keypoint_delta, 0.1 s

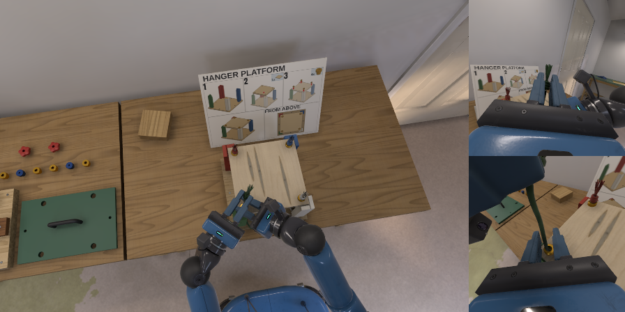R 14 881 164, -75 44 49, 54 0 84, 25. L 22 765 159, 56 -21 80, 82 0 -57, 15. Base. Camera 1940, -1 94 33, 100 1 0

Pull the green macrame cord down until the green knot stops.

R500491500500499500500499500 L500500500496500503504500498 B500500500
